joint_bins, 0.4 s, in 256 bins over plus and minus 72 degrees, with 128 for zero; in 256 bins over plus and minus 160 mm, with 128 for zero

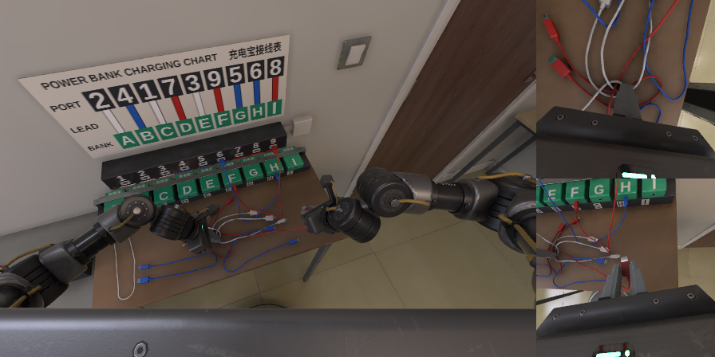R joints 53 35 -86 126 -58 -62 123, 427 -116 148, 49 29 -82, 51 -86 0, 16. L joints 20 35 -46 102 -63 -37 43, 394 167 20, 13 -39 -91, -95 -31 0, 0. Torso joints 938. Base. Head 0 56. Camera 121 0 772, 56 0 -83, 0 -100 0

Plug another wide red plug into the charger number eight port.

128 128 128 128 128 128 128 0 128 128 128 128 128 128 128 0 128 128 128 128 128 128
